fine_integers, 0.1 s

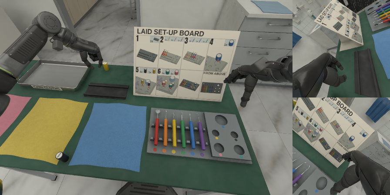R 446 -280 147, -7 6 -100, 99 15 -6, 96, tips 15 -12 123, 21 106 124, 4 106 125, -13 107 122, -28 104 102. L 575 295 117, 0 0 -100, -49 87 0, 7, tips 15 -31 124, 16 -63 125, 6 -43 74, -10 -41 66, -21 -39 59. Base. Head 6 49. Camera 93 7 517, 62 6 -78, 10 -100 -1
44600,-27996,14681,-19880,-23096,-45,9600,1494,-1203,12306,2110,10565,12424,395,10633,12532,-1254,10669,12163,-2815,10436,10223,57539,29520,11692,8002,-30338,-15,750,1503,-3075,12448,1570,-6324,12510,619,-4326,7375,-993,-4070,6589,-2124,-3945,5927,0,0,0,983,8501

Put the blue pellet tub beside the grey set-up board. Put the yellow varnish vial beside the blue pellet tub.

45096,-22984,14906,-19465,-24264,-27,9600,1492,-1200,12307,2112,10562,12425,393,10631,12533,-1256,10666,12164,-2816,10434,10224,57519,29569,11666,8002,-30339,-6,761,1502,-3084,12448,1559,-6303,12504,614,-4335,7394,-1000,-4043,6521,-2091,-3945,5915,-9,13,0,1006,8489
